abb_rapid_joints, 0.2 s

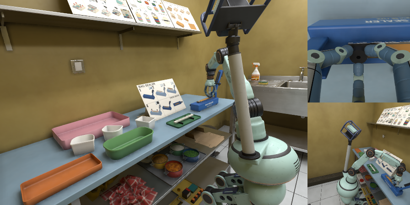R joints 45 21 83 9 68 -103, 376 -364 92, 0 0 -100, 58 81 1, 21, tips 0 -19 145, 16 9 146, -16 9 145. Torso joints 146. Base. Camera -306 971 435, 71 -66 -25, -69 -72 -7
MoveAbsJ [45.2,21.1,82.8,9.0,68.3,-102.6], vmax, fine, tool0;
g_MoveTo 21.4;
Set_thumb [0.0,-18.6,145.4];
Set_index [16.5,9.4,145.6];
Set_middle [-16.3,8.9,145.1];
Set_torso [146.2];
Set_base [0.0,0.0,0.0];

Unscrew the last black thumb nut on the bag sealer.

MoveAbsJ [45.1,20.8,83.2,9.2,67.9,-128.1], vmax, fine, tool0;
g_MoveTo 6.9;
Set_thumb [0.0,-5.6,139.4];
Set_index [1.5,-0.6,136.6];
Set_middle [-0.4,1.9,137.1];
Set_base [0.1,0.0,0.0];
